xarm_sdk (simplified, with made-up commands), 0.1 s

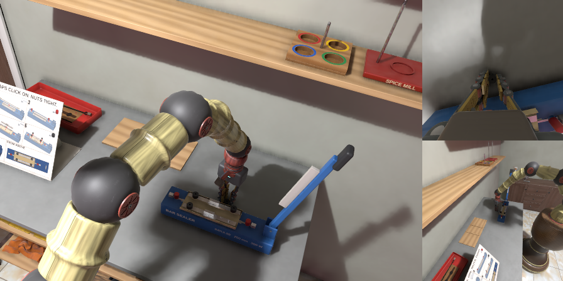R 697 -106 23, 0 0 -100, -16 -99 0, 20. Base. Camera -122 -318 1081, 69 26 -68, 43 -90 9
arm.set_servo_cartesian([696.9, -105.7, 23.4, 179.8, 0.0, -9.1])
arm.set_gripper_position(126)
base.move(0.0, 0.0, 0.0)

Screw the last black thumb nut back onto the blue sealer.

arm.set_servo_cartesian([696.9, -105.3, 26.8, 179.8, 0.1, -9.0])
arm.set_gripper_position(59)
